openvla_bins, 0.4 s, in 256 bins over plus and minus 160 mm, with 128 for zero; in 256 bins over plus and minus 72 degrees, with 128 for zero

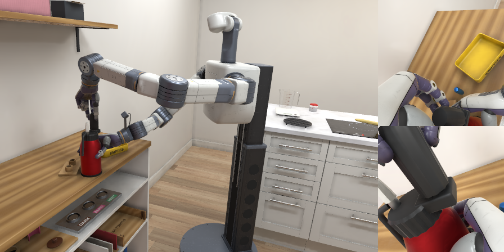R -398 110 1123, -39 62 -68, -91 -17 37, 71, tips 14 7 124, 21 92 126, 4 93 125, -13 94 122, -28 92 108. L -383 -37 1123, 7 99 13, 58 6 -81, 26, tips 19 -27 124, 24 -68 125, 5 -67 125, -10 -43 56, -22 -42 51. Base. Camera 546, 6 -95 -29

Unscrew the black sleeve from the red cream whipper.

128 128 128 128 128 128 147 128 128 128 128 128 128 128 128 128 128 128 128 128 128 128 128 129 128 133 47 104 28 127 129 129 128 128 128 128 126 129 128 128 128 128 128 128 128 128 128
